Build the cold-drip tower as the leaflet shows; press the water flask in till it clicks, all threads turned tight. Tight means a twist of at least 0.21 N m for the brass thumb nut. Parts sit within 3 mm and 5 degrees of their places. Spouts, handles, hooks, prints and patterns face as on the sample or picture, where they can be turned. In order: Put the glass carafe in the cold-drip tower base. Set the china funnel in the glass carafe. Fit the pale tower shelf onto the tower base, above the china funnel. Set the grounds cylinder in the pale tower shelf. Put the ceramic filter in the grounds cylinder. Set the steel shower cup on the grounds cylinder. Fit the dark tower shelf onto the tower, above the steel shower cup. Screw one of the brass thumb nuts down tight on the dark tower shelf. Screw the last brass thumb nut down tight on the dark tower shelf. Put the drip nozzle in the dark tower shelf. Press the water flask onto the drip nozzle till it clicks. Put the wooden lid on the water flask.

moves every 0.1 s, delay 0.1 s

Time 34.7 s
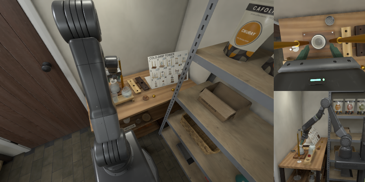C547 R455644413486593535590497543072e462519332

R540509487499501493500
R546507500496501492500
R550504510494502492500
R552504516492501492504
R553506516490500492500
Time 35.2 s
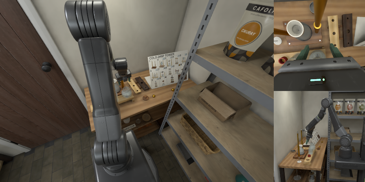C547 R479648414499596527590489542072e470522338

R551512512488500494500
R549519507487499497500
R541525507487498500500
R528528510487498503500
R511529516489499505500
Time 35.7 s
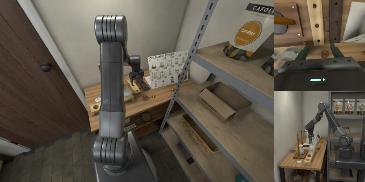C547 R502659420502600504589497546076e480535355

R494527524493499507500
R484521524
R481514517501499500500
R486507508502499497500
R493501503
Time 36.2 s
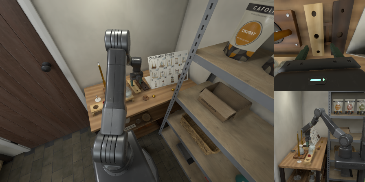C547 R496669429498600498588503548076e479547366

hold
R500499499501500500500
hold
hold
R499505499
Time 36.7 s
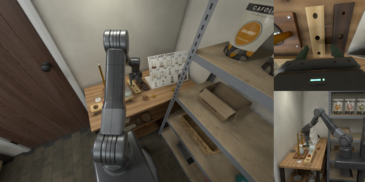C547 R496669430498600499588502548076e478547366

R499512499501501500500
R499517499
R499519499
R499517499
R500513499
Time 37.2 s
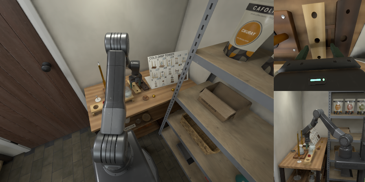C547 R495678430498600499588502547076e478551369

R500506499
hold
hold
R500499499500500500460
R500499499500500500460
R500499499500500500460
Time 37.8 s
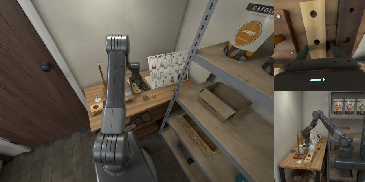C547 R496680430498600499588502547069e478553370

R499499499500500500460
R499499499500500500490
R499499499500500500490
R500499499500500500490
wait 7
R499499498
hold
hold
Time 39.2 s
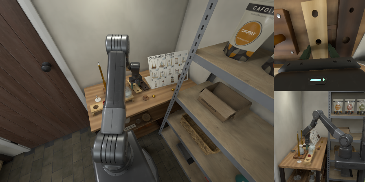C547 R495680430498600499588502547057e478553370

R499499499
hold
R499497499
R500489499
R501480499
R508476500
R516477501500498500500
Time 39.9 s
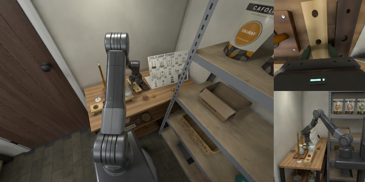C547 R497673430498600499588502547057e479549367

R518477503500493500500
R514475505500489500500
R503466508500485500500
R493456510501483500500
R485449510501482500500
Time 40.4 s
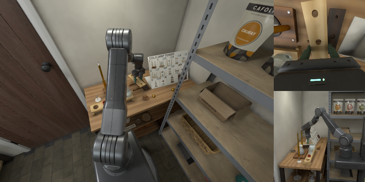C547 R501657433498600499576502565057e481543362

R482449509500482500500
R480449509500482500500
R479449509500482500500
R478449509500481500500
R477450508500481500500
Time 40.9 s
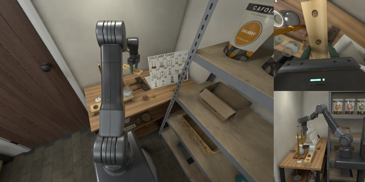C547 R490630439499600498549502587057e475536356

R478451507500482500500
R478452506500482500500
R478455504500481500500
R478457502500481500500
R479461499500481500500
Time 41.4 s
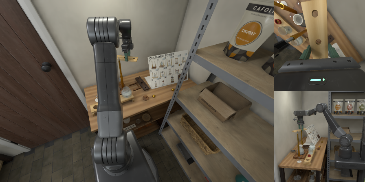C547 R479606442500600498517502599057e470532352

R478465496500481500500
R476470491500481501500
R474474486500482501500
R473481479500482500500
R471488472500481500500
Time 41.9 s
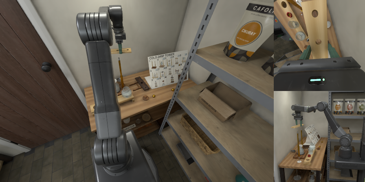C547 R466591436500600498482502598057e465527345

R470498466500482500500
R472506464500484500500
R479512472500488500500
R488514482500493501500
R495510492500497501500
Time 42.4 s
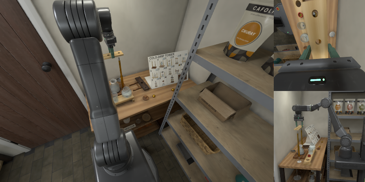C547 R454595422501600498458502591057e462520332

hold
hold
hold
R502502499500501499500
R503506499500502499500
R502510499
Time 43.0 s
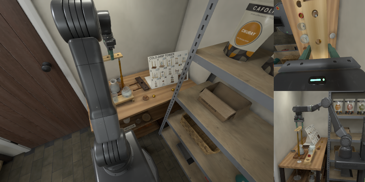C547 R454597422501600498458502591057e462520332

R501511499
R500513499
R500514498
R500515498
R500516499
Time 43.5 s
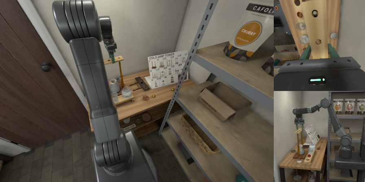C547 R454604421501600498459502591057e461520334

R500525499502500501500
R500533499504500502500
R500537499505500502500
R500538499505500502500
R500539499504500502500
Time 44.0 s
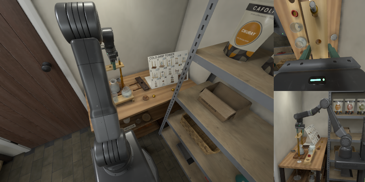C547 R454620422499600503459496591057e461522336

R500539499503500502500
R500535499
R500530499
R500521499
R500513499
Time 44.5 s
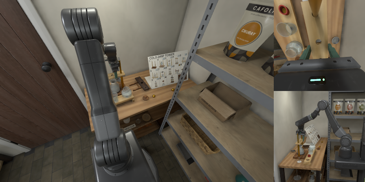C547 R454639422497600507459493591057e459527343

R500505498
hold
hold
R500500499500500500517
hold
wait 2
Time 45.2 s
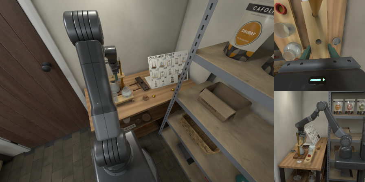C547 R454641422497600507459492591058e459527344

hold
hold
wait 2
R500488499501501500500
R500478499
R500471497501501500500
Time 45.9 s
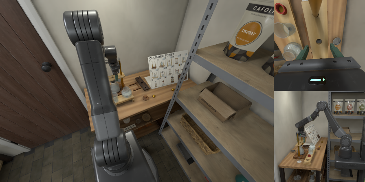C547 R454639421497600508459492591074e460525341

R499472494500504500500
R497479484500512501500
R496491474500520502500
R497501466499529503500
R499507463498536503506
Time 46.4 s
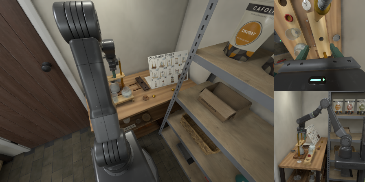C547 R453629414497600509480491598074e461519331

R501510464497539502500
R502512466497539501500
R502515468496539501500
R502518469496540501500
R502522470496540500500
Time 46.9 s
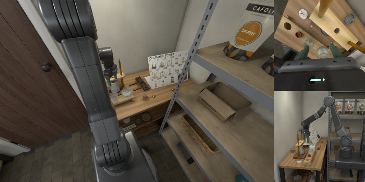C547 R454636396498600505549497587074e461516324

R501523471497538500500
R501521475497533500500
R501516480498526500500
R501509489499515500500
R500502495499506500500
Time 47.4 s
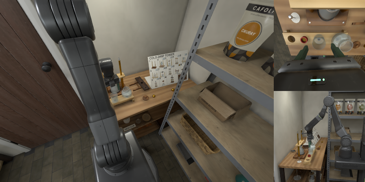C547 R455647383500600500590500545080e459516325

hold
R500499500
hold
hold
hold
R500508500500499500500
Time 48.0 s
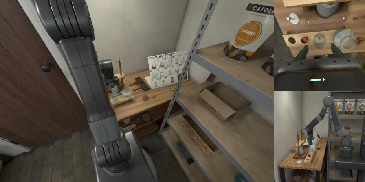C547 R455647383500600500591500542080e459516325

R500517500501499500500
R500522500
R500522500
R501521500
R501517499
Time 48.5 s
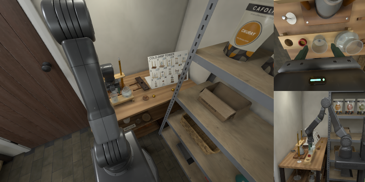C547 R455656384500600500590500543080e456521333

R500510498
R500503499
hold
R500499499500500500460
R500499499500500500460
R500499499500500500460
hold
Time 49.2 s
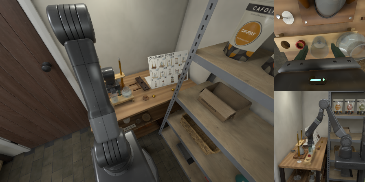C547 R455660384500600500590500543080e455522335

hold
R500499499500500500460
R500499500500500500490
R500499500500500500490
R501499499500500500490
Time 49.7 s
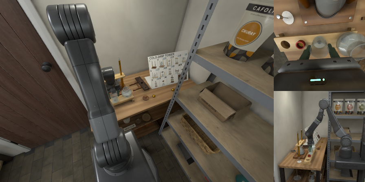C547 R455660384500600500590500543058e455522335

hold
hold
hold
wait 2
R500489499
R500477500
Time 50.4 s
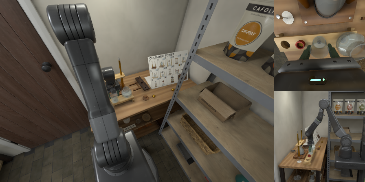C547 R455659383500600500590500543058e456522334

R500467502
R500462505
R499456515
R499452524500499500500
R499452530
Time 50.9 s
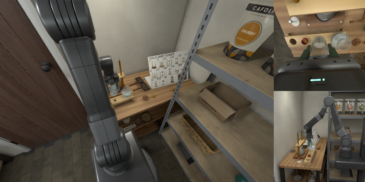C547 R454638390500600500590500544058e461515323

R499454533
R498456536
R496460538
R493472539
R491486538
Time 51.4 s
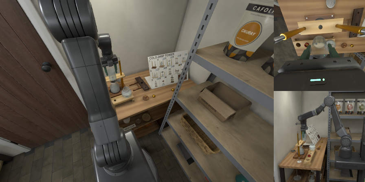C547 R452616409500600500590500544058e461517327

R491500530
R493508520
R496507509
hold
hold
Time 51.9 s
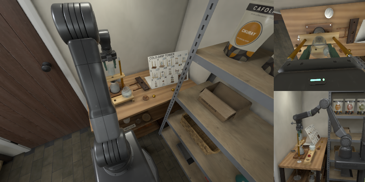C547 R449618419500600500590500544058e459522335

hold
R500507499500501500500
R500515499500502500500
R500518499
R500516499
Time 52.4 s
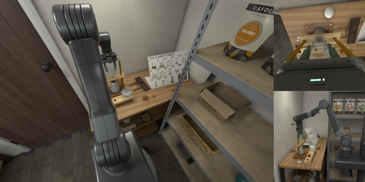C547 R449623419500600500591500542058e458523337

R500514499
R500512499
R500507499
hold
hold
